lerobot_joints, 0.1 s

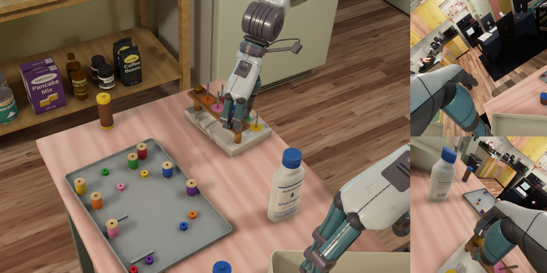R joints 42 102 -53 126 82 -26 1, 474 -451 990, 1 -1 -100, 87 49 0, 33, tips 21 32 153, 34 85 154, 9 85 154. L joints 105 46 -63 112 67 -98 58, 687 158 1330, 0 0 -100, -100 0 0, 119, tips 22 14 152, 30 -130 154, 6 -130 154. Torso joints 531. Base. Camera 1052 411 1886, -35 -64 -68, -88 47 2
{"right_j1.pos": 41.9, "right_j2.pos": 101.7, "right_j3.pos": -52.7, "right_j4.pos": 125.6, "right_j5.pos": 81.8, "right_j6.pos": -26.3, "right_j7.pos": 1.4, "right_grip.pos": 27, "right_thumb_x.pos": 21.1, "right_thumb_y.pos": 31.7, "right_thumb_z.pos": 152.9, "right_index_x.pos": 33.7, "right_index_y.pos": 84.6, "right_index_z.pos": 154.4, "right_middle_x.pos": 9.1, "right_middle_y.pos": 84.7, "right_middle_z.pos": 154.3, "left_j1.pos": 105.2, "left_j2.pos": 46.0, "left_j3.pos": -63.1, "left_j4.pos": 111.6, "left_j5.pos": 66.5, "left_j6.pos": -97.7, "left_j7.pos": 57.9, "left_grip.pos": 100, "left_thumb_x.pos": 21.5, "left_thumb_y.pos": 13.5, "left_thumb_z.pos": 151.9, "left_index_x.pos": 29.9, "left_index_y.pos": -129.7, "left_index_z.pos": 153.6, "left_middle_x.pos": 5.8, "left_middle_y.pos": -130.2, "left_middle_z.pos": 154.5, "t1.pos": 531.0, "forward.pos": 0.0, "left.pos": 0.0, "turn_left.pos": 0.0}

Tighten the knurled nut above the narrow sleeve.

{"right_j1.pos": 42.3, "right_j2.pos": 100.3, "right_j3.pos": -51.8, "right_j4.pos": 122.3, "right_j5.pos": 100.0, "right_j6.pos": -29.3, "right_j7.pos": -23.9, "right_grip.pos": 27, "right_thumb_x.pos": 21.0, "right_thumb_y.pos": 31.8, "right_thumb_z.pos": 152.9, "right_index_x.pos": 33.7, "right_index_y.pos": 85.2, "right_index_z.pos": 154.4, "right_middle_x.pos": 9.1, "right_middle_y.pos": 84.6, "right_middle_z.pos": 154.3, "left_j1.pos": 105.2, "left_j2.pos": 46.0, "left_j3.pos": -63.1, "left_j4.pos": 111.6, "left_j5.pos": 66.5, "left_j6.pos": -97.7, "left_j7.pos": 57.9, "left_grip.pos": 100, "left_thumb_x.pos": 21.5, "left_thumb_y.pos": 13.5, "left_thumb_z.pos": 151.9, "left_index_x.pos": 29.9, "left_index_y.pos": -129.7, "left_index_z.pos": 153.6, "left_middle_x.pos": 5.8, "left_middle_y.pos": -130.2, "left_middle_z.pos": 154.5, "t1.pos": 531.0, "forward.pos": -0.1, "left.pos": 0.1, "turn_left.pos": 0.0}
